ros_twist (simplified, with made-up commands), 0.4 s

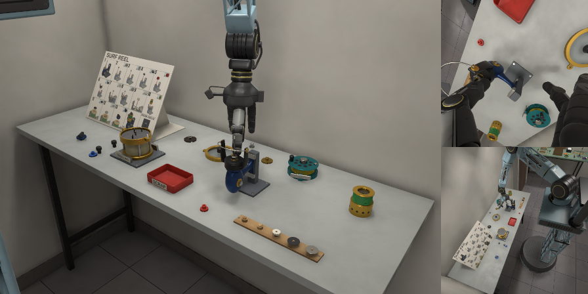R 604 -235 140, -16 -9 -98, 84 51 -18, 110, tips 0 -63 177, 30 123 158, 0 70 178, -30 123 158. Base. Camera -222 -830 619, 70 56 -44, 63 -78 0

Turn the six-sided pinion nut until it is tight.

twist: {linear: {x: -0.027, y: -0.038, z: 0.000}, angular: {x: 0.00, y: 0.00, z: -0.19}}
gripper: {position: 0.128}
thumb: {thumb_x: 0.000, thumb_y: -0.019, thumb_z: -0.005}
index: {index_x: 0.000, index_y: 0.000, index_z: 0.000}
middle: {middle_x: 0.000, middle_y: 0.000, middle_z: 0.000}
ring: {ring_x: 0.000, ring_y: 0.000, ring_z: 0.000}
cmd_vel: {linear: {x: 0.000, y: 0.000}, angular: {z: 0.000}}
